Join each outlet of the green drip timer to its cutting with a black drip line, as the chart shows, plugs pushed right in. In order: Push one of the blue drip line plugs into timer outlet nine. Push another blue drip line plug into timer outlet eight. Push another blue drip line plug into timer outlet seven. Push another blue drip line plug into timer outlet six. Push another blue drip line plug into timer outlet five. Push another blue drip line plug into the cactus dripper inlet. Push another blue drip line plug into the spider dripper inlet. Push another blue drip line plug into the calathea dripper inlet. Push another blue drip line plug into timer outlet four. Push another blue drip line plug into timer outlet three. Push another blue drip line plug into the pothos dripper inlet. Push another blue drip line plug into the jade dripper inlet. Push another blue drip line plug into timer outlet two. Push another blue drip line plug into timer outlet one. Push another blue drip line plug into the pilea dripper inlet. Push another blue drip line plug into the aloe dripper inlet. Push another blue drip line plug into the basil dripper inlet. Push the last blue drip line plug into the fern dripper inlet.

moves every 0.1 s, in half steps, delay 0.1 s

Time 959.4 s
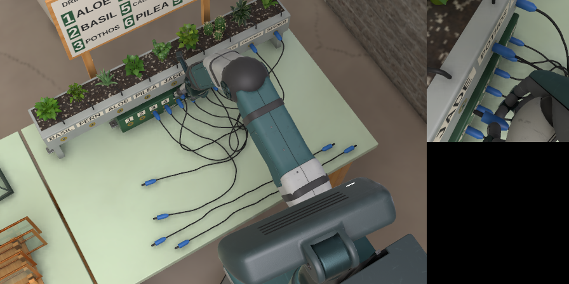C565 R472890469432573502569563535001t519534606i519556607m507545562e515764408

Rt500508496i501493497m500500499
Rt500508495
R496498503496504498500m500500501
R492498507488508497500
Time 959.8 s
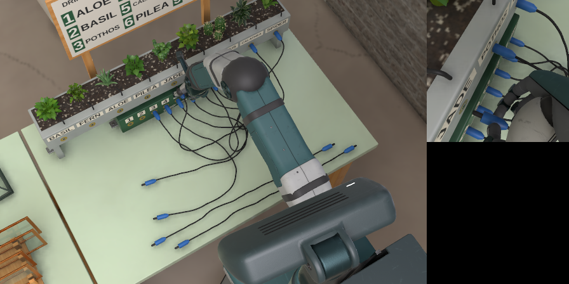C565 R472890469432573502569563535002t518534606i519557609m507545562e515764408

R490500511489508495500
R490502511
R492500512t500509495i501491495
R491498514500500500500t500508496i501492496
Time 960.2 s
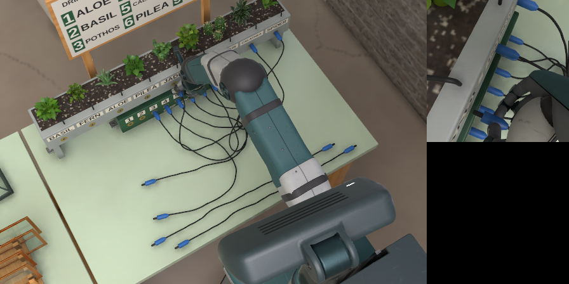C565 R470890471433575501572564528002t518534606i519557609m507546563e514766409

R493500510
hold
Rt501509494i502490494
Rt501511493i502488493
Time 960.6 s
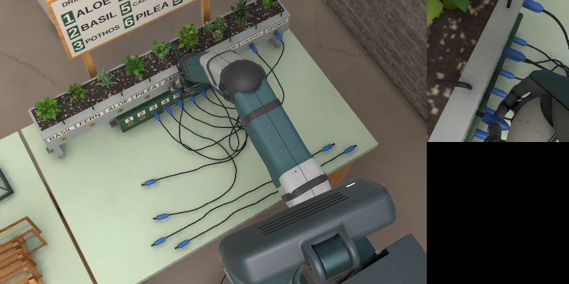C565 R469891472433575501572564528002t518534606i519557609m507546563e514768409

Rt501514492i502486491
R497498507t501516491i503485490
R492498512t501517490i503483489
R491498515t502517490
